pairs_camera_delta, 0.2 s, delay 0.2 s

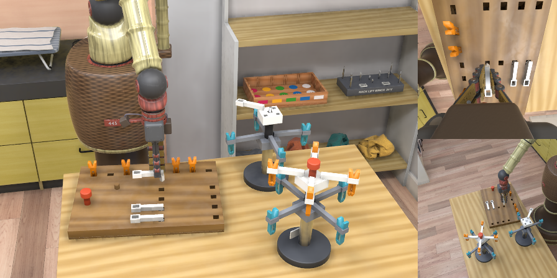R -150 89 1639, 0 85 53, 9 53 -84, 11. Camera 1059, 0 -84 -54

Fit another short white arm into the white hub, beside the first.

position x=+57 y=-60 z=-26 rotation rx=-0.1 ry=-8.5 rz=-5.1 grip=-4
